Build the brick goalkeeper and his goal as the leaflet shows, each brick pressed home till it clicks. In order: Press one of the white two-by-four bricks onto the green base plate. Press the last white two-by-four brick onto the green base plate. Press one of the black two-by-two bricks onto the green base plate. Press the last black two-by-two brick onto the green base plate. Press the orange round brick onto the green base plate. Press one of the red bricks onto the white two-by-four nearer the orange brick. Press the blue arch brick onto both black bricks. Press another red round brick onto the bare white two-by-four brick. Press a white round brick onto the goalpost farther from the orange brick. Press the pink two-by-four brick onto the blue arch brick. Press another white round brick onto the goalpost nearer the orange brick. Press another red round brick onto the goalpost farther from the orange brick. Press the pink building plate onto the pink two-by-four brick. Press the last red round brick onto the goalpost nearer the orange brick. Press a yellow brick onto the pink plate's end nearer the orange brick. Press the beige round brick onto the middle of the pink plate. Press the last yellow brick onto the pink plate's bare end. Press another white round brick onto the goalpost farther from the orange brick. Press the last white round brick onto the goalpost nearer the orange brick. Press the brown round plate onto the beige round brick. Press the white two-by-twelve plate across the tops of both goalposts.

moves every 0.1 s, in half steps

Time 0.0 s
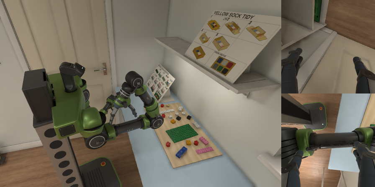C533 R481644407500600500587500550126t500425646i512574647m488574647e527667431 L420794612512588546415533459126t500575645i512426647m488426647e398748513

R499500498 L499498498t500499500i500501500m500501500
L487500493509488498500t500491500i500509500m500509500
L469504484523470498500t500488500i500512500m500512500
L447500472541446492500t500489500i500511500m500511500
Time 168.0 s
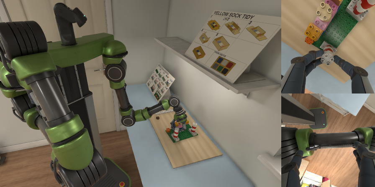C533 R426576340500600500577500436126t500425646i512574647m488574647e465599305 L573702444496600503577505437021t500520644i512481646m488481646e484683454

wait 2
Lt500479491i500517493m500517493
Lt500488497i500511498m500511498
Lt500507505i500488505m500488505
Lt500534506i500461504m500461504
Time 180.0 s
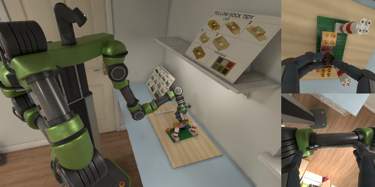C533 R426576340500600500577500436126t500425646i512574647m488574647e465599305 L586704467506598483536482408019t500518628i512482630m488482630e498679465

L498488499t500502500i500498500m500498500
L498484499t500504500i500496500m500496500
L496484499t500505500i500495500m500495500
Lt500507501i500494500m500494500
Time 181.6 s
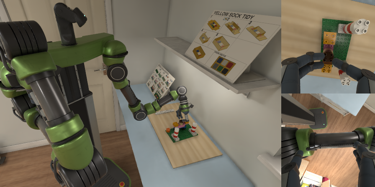C533 R426576340500600500577500436126t500425646i512574647m488574647e465599305 L586700467500600500535500406016t500518629i512484630m488484630e502678463

Lt500496500i500505500m500505500
Lt500496500i500505500m500505500
L498500499t500496500i500505500m500505500
L498506499t500496500i500505500m500505500
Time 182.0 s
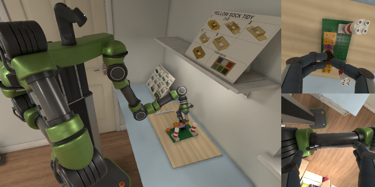C533 R426576340500600500577500436126t500425646i512574647m488574647e465599305 L586700467500600500535500406005t500513629i512490631m488490630e502678463

L497514501t500496500i500505500m500505500
L497524501t500496500i500505500m500505500
L497528501t500496500
L496530501t500496501
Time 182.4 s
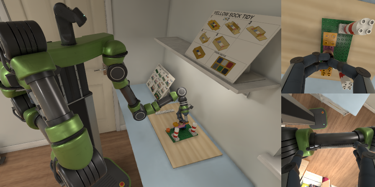C533 R426576340500600500577500436126t500425646i512574647m488574647e465599305 L586703467501600500535500406000t500507628i512496630m488496630e502678463

L496530501t500499500i500502499m500501500
L496528501t500494496i500507497m500506497
L496524499t500489492i500511495m500510495
L497508497t500488491i500511495m500510495
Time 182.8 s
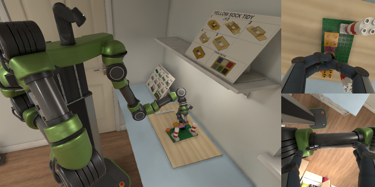C533 R426576340500600500577500436126t500425646i512574647m488574647e465599305 L586704467501600500536500407000t500503625i512499626m488499626e501678463

L497488497m500509497
L499470497i500508497
L498456499i500509496m500509496
L496460501t500489492
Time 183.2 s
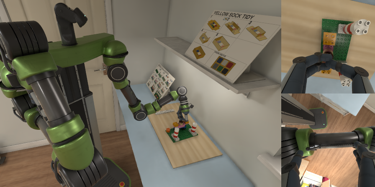C533 R427576340500600500577500436126t500425646i512574647m488574647e465599305 L586699467500600500535500406000t500503625i512500628m488500627e502678463

hold
Lt500489493i500508495
Lt500490494i500507496m500507496
Lt500492495i500505497m500505497
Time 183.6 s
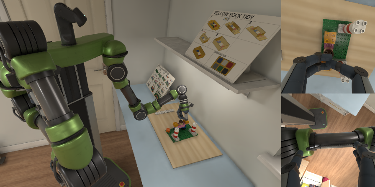C533 R426576340500600500577500436126t500425646i512574647m488574647e465599305 L586698467500600500535500406000t500503626i512500628m488500628e503677463

Lt500497498i500501499m500501499
Lt500499500i500499501m500499501
Lt500501500i500498501m500498501
Lt500503501i500497502m500497502
Li500498501m500498501
L498496499
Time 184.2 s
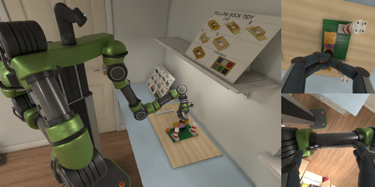C533 R426576340500600500577500436126t500425646i512574647m488574647e465599305 L586698467500600500535500406000t500507628i512497630m488496630e503677463

L497482503501504498500t500506501i500493501m500494501
L493466508500508494500t500516502i500482502m500482502
L486462523498514474500t500521501i500479501m500479501
L477470537497520453500t500519500i500482500m500481500
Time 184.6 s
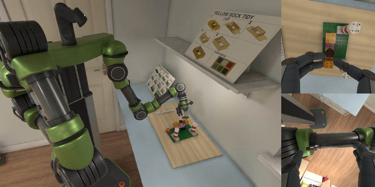C533 R427576340500600500577500436126t500425646i512574647m488574647e465599305 L585693469509600499530497405028t500524630i512479632m488479631e503677464

L466486556507534435500i500487499m500487499
L460496569522548427500t500505500
L462504569545556431500t500501500i500497499
L466510562562558441500m500499500
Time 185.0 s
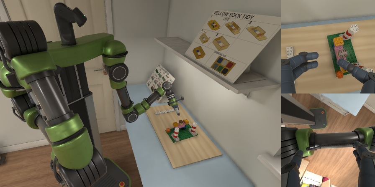C533 R426576340500600500577500436126t500425646i512574647m488574647e465599305 L580692479545589503506501400044t500531629i512470631m488470631e486683462

L473512550579560455500
L477512543587560468500
L479510537591562482500
L480510533591562493500
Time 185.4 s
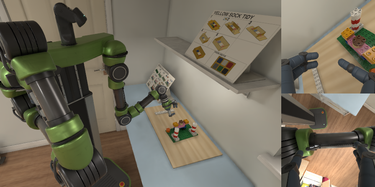C533 R426576340500600500577500436126t500425646i512574647m488574647e465599305 L576694489569568523473555421044t500531629i512470630m488470631e474684457

L483510530589564505500
L486510529588566515500
L486510529585566524500
L488510530582566532500
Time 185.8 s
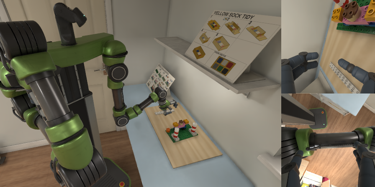C533 R426576340500600500577500436126t500425646i512574647m488574647e465599305 L574696494575560528445580475044t500531629i512470630m488470631e470685454

L488510530578568539500
L487508532573568546500
L486510535567566557500
L485512537561566563500
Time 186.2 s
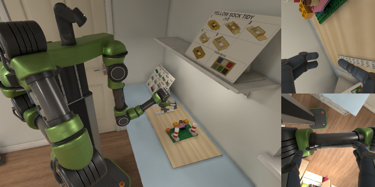C533 R426576340500600500577500436126t500425646i512574647m488574647e465599305 L572698499569567527428564527044t500531629i512470630m488470631e472685455

L485516544550564572500
L483520549539562579500
L482526559520562585500
L478536566504560588500
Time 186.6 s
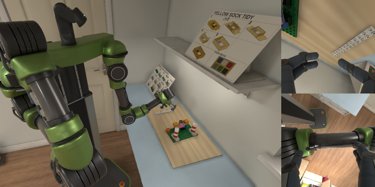C533 R426576340500600500577500436126t500425646i512574647m488574647e465599305 L569703509538590522431513571044t500531629i512470630m488470631e482683458

L477546575484556583500
L474556576471554575500
L476562566474552552500
L478566552484552528500
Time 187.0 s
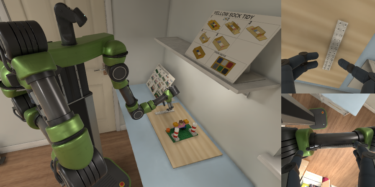C533 R427576340500600500577500436126t500425646i512574647m488574647e465599305 L565713521502600501455500589044t500531629i512470630m488470631e496679467

L483562530494540511500
L489550513499526502500
L494532504
hold
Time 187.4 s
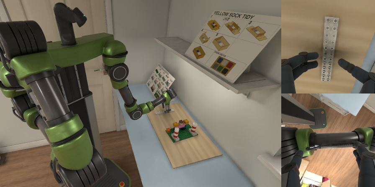C533 R426576340500600500577500436126t500425646i512574647m488574647e464599305 L563722523500600500470500595044t500531629i512470630m488470631e493680467

hold
hold
hold
L498508499t500497500i500503500m500503500
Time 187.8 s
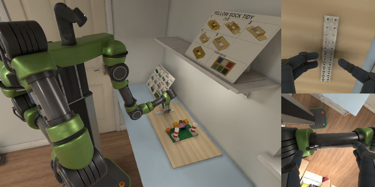C533 R426576340500600500577500436126t500425646i512574647m488574647e465599305 L563722524500600500470500595044t500531629i512470630m488470631e493680467

L498520499t500495500i500505500m500505500
L498530499t500499500i500500501m500501500
L498532499t500495498i500503499m500504499
L498522499t500498500i500502500m500502500
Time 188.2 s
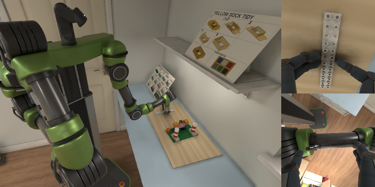C533 R426576340500600500577500436126t500425646i512574647m488574647e465599305 L563727524500600500469500595036t500527628i512474630m488474630e492680467

Lt500495498i500504499m500504499
Lt500491497i500508498m500507498
Lt500501502i500500501m500500501
Lm500498501
